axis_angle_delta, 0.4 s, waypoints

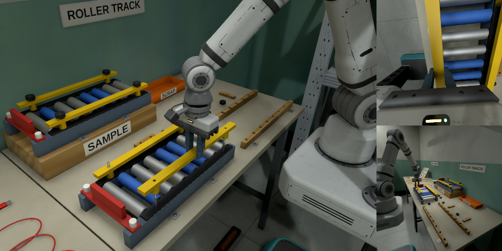R 354 345 142, 0 0 -100, 100 4 0, 23. Base. Camera -51 850 622, 55 -65 -52, -75 -66 2

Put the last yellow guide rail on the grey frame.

position: 0.0 0.0 -1.7; rotation: -0.21 0.98 0.00 0.5; gripper: 1.4
base: 0.0 0.0 0.0
